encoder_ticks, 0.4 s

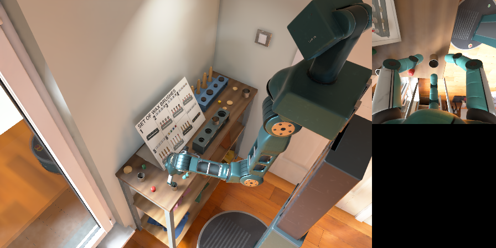R joints -30 -2 102 -32 -75 -128, 395 115 85, 0 -1 -100, -93 36 -1, 53, tips 0 -35 152, 30 18 153, -30 17 152. Torso joints 841. Base. Camera -23 588 1233, 39 -51 -77, -79 -62 1
1708,2024,3212,1689,1198,591,53,0,-35,152,30,18,153,-30,17,152,841,0,0,2048

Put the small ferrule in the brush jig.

1681,2031,3174,1706,1241,580,53,0,-35,152,31,17,153,-30,17,152,841,0,0,2048
